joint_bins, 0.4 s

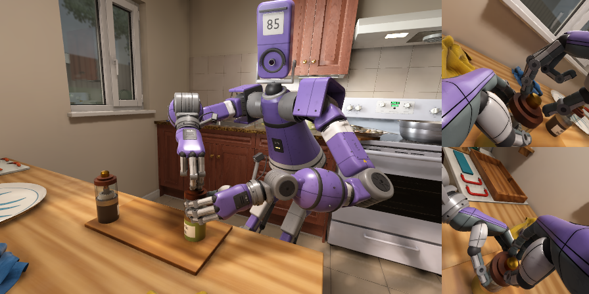R joints 105 7 -65 74 69 -67 -1, 583 133 164, 2 4 -100, 47 88 4, 27, tips 15 26 125, 24 67 125, 6 68 125, -10 40 66. L joints 44 43 -23 109 40 -26 83, 583 138 112, 37 -86 -34, -92 -40 -1, 51, tips 16 -12 124, 22 -77 125, 5 -79 126, -12 -77 122. Torso joints 372. Base. Camera 871 561 368, -64 -74 -21, -76 65 3

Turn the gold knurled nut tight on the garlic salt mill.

127 128 128 128 127 129 128 70 128 128 128 128 128 128 128 128 128 128 128 128 128 128 128 128 128 128 128 94 128 128 128 128 128 128 128 128 128 128 128 128 128 128 128 128
